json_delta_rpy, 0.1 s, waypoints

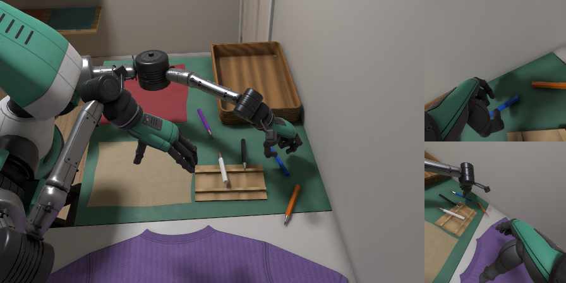R 473 -153 234, 0 0 -100, 100 0 0, 96, tips 15 -12 123, 21 106 124, 4 106 125, -13 107 122, -28 104 102. L 764 72 32, -1 -1 -100, -94 -34 1, 14, tips 17 -27 106, 17 -68 107, 6 -43 74, -10 -40 66, -21 -39 60. Base. Camera 590 -859 937, -1 74 -68, 100 2 0

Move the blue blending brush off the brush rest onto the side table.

{"right": {"position": {"x": -0.2, "y": 0.3, "z": 0.4}}, "left": {"position": {"x": 0.4, "y": -0.8, "z": -9.6}, "rotation": {"roll": -0.1, "pitch": -0.4, "yaw": -0.6}, "thumb": {"thumb_x": 0.6, "thumb_y": 1.0, "thumb_z": 0.0}, "index": {"index_x": 0.0, "index_y": -0.1, "index_z": -0.1}, "middle": {"middle_x": 0.0, "middle_y": -0.3, "middle_z": 0.7}, "ring": {"ring_x": -0.8, "ring_y": -0.1, "ring_z": 0.4}, "little": {"little_x": 1.0, "little_y": -0.2, "little_z": 0.1}}}
